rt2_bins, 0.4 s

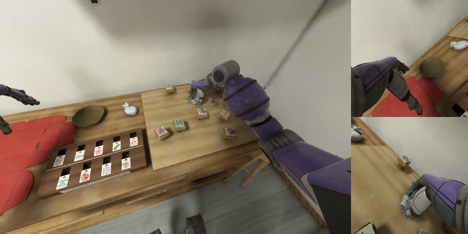R 589 -249 824, 0 0 -100, 96 27 0, 33, tips 15 22 124, 24 70 126, 6 70 125, -10 40 66. L 549 374 953, 0 0 -100, -99 17 0, 96, tips 15 12 123, 21 -106 124, 4 -106 125, -13 -107 122. Base. Head -16 50. Camera 181 -22 1230, 62 -18 -77, -28 -96 0

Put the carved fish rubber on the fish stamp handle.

0 128 128 128 128 128 128 212 128 134 127 127 125 127 128 125 127 128 128 128 128 128 128 128 128 128 0 128 128 128 128 128 128 128 128 128 128 128 128 128 128 128 128 128
